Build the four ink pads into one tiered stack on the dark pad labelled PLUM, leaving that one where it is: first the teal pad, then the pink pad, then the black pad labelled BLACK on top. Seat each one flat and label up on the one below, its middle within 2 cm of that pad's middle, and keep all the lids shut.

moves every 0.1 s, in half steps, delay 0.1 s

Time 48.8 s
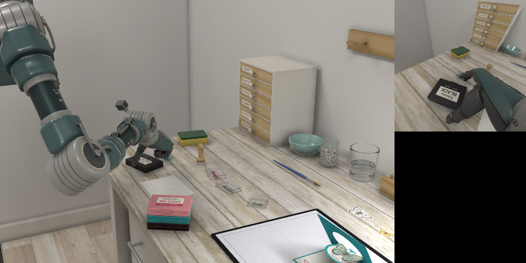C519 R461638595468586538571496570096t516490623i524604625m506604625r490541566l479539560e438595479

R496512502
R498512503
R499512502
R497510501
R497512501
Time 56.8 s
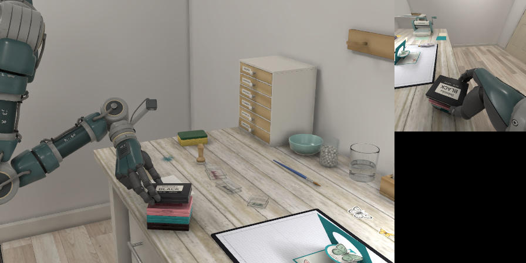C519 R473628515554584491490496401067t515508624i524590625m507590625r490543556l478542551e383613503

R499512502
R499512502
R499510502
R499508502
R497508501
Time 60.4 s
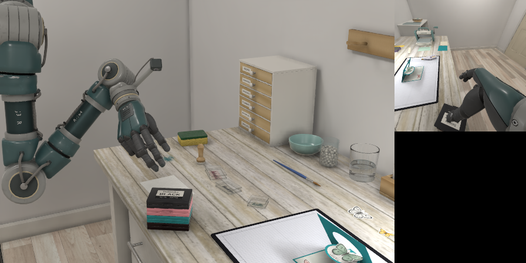C519 R479601503554584492490496401093t516493624i524601625m506601625r490540566l479539560e397617511

R503498490e502498492
hold
hold
hold
hold
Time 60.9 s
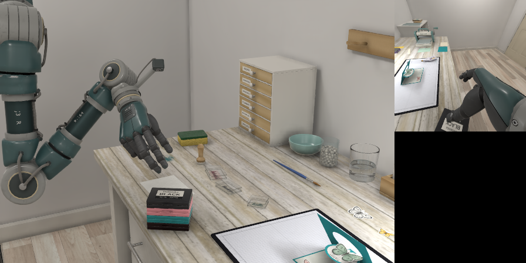C519 R480600501554584491490496401093t516493624i524601625m506601625r490540566l479539560e398616509

hold
hold
hold
hold
hold
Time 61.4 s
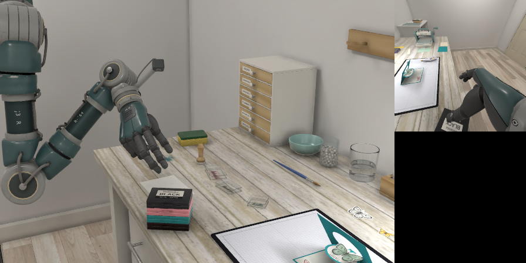C519 R480600501554584491490496401093t516493624i524601625m506601625r490540566l479539560e398616509

done
